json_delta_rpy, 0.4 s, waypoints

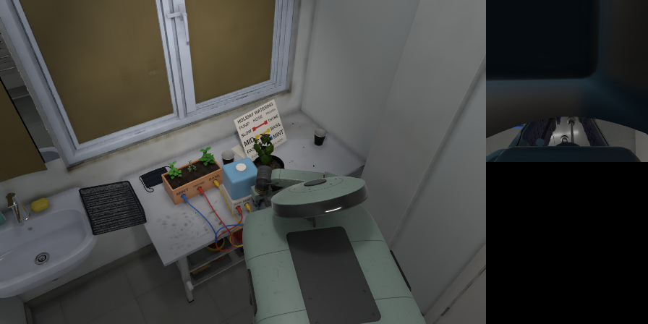R 638 48 59, 19 5 -98, 26 -97 0, 15. Base. Camera -437 283 1404, 71 -11 -70, -15 -99 0

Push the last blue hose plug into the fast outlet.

{"arm": {"position": {"x": 9.5, "y": 2.7, "z": -1.7}, "rotation": {"roll": 0.5, "pitch": -1.3, "yaw": 0.0}, "grip": 0.00}, "base": {"forward": -0.1, "left": 0.0, "turn_left": 0.0}}
